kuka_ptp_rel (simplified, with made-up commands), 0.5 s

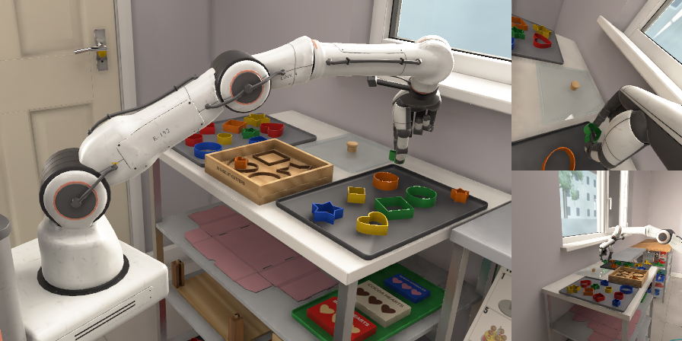R joints 33 53 39 11 85 -93, 775 -308 921, 2 0 -100, 88 48 2, 19, tips 21 38 177, 22 96 178, 9 61 96, -14 58 85, -30 57 77. Torso joints 384. Base. Camera -435 -804 1391, 72 57 -39, 63 -78 3

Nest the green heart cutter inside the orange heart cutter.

PTP_REL {A1 -2.70, A2 -17.91, A3 27.83, A4 4.64, A5 -23.16, A6 19.42}
GRIP(5.5)
SET_thumb({thumb_x 0.0, thumb_y -0.5, thumb_z -0.2})
SET_index({index_x -0.8, index_y 0.2, index_z -0.1})
SET_middle({middle_x 0.1, middle_y 0.6, middle_z 2.2})
SET_ring({ring_x -0.4, ring_y 0.2, ring_z 1.3})
SET_little({little_x -0.5, little_y -0.8, little_z 2.3})
